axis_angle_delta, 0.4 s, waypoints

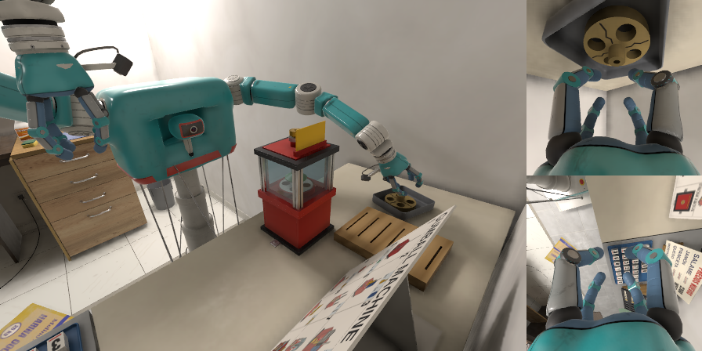R 433 -326 382, -1 0 -100, 54 -84 0, 43, tips 0 -28 123, 28 0 123, 0 28 123, -28 0 123. L 706 415 82, 46 42 -78, -89 16 -43, 51, tips 0 34 123, 32 0 123, 0 -30 123, -30 0 123. Base. Camera 885 -364 484, -66 60 -45, 69 72 -7

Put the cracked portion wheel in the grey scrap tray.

right position: 0.0 0.0 0.0; thumb: 0.0 0.0 0.0; index: 0.1 0.0 0.0; middle: 0.0 0.0 -0.1; ring: -0.1 0.0 0.0
left position: -3.7 -3.2 7.0; rotation: -0.53 0.41 0.74 0.1; gripper: 4.8; thumb: 0.0 -0.3 0.0; index: -0.2 0.0 0.0; middle: 0.0 -0.1 0.0; ring: -0.1 0.0 0.0
base: 0.0 0.0 0.0
